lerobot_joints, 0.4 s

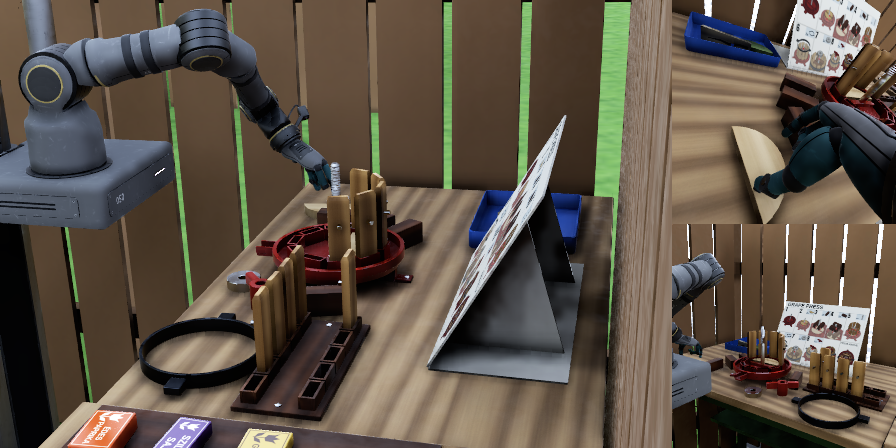R joints -7 74 56 100 64 -80 -16, 440 307 57, 26 26 -93, 74 -68 2, 38, tips 12 4 104, 13 74 105, 5 37 62. Torso joints 578. Base. Camera 984 -1471 670, -27 90 -35, 96 27 -4
{"j1.pos": -7.2, "j2.pos": 73.6, "j3.pos": 56.5, "j4.pos": 100.4, "j5.pos": 64.0, "j6.pos": -79.9, "j7.pos": -16.0, "grip.pos": 48, "thumb_x.pos": 12.4, "thumb_y.pos": 4.4, "thumb_z.pos": 104.5, "index_x.pos": 12.9, "index_y.pos": 73.6, "index_z.pos": 105.1, "middle_x.pos": 5.3, "middle_y.pos": 36.9, "middle_z.pos": 61.9, "t1.pos": 577.5, "forward.pos": 0.0, "left.pos": 0.0, "turn_left.pos": 0.0}

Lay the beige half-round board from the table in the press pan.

{"j1.pos": 0.6, "j2.pos": 69.9, "j3.pos": 55.2, "j4.pos": 107.4, "j5.pos": 54.8, "j6.pos": -65.4, "j7.pos": -28.6, "grip.pos": 47, "thumb_x.pos": 12.4, "thumb_y.pos": 4.7, "thumb_z.pos": 104.5, "index_x.pos": 13.0, "index_y.pos": 73.8, "index_z.pos": 105.1, "middle_x.pos": 5.3, "middle_y.pos": 36.9, "middle_z.pos": 62.0, "t1.pos": 576.2, "forward.pos": 0.0, "left.pos": 0.1, "turn_left.pos": 0.0}
